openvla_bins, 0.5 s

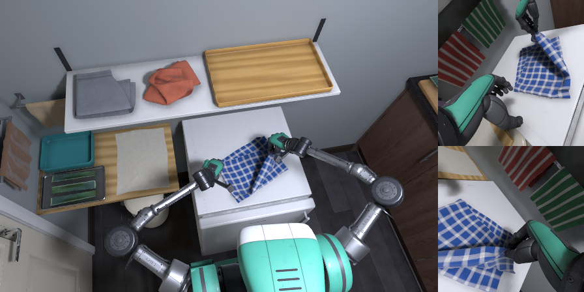R 242 20 1385, -6 45 89, -56 -75 34, 0, tips 13 36 126, 21 50 125, 4 51 127, -13 47 121, -28 49 109. L -13 130 1294, -4 46 89, -37 82 -44, 65, tips 15 -7 124, 21 -86 125, 4 -87 125, -12 -87 122, -28 -89 109. Base. Camera 1360, 4 -47 -88

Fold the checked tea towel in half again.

126 124 134 127 129 127 0 128 128 128 128 128 128 128 128 128 128 128 128 128 128 128 128 128 128 128 128 128 173 128 128 128 128 128 128 128 128 128 128 128 128 128 128 128 128 128 128
